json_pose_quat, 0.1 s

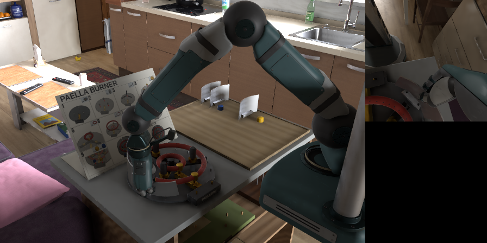R 438 281 89, 31 -52 -79, -47 64 -61, 0, tips 16 39 124, 20 53 125, 4 51 124. Base. Camera -238 819 751, 63 -62 -46, -70 -72 1
{"arm": {"position": [0.438, 0.281, 0.089], "rotation": [0.074, -0.285, 0.903, -0.311], "gripper": 0.000, "thumb": [0.016, 0.039, 0.124], "index": [0.020, 0.053, 0.125], "middle": [0.004, 0.051, 0.124]}, "base": [0.000, 0.000, 0.000]}

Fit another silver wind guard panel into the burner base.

{"arm": {"position": [0.441, 0.278, 0.084], "rotation": [0.075, -0.287, 0.903, -0.311], "thumb": [0.017, 0.050, 0.120], "index": [0.020, 0.045, 0.121], "middle": [0.005, 0.047, 0.122]}}
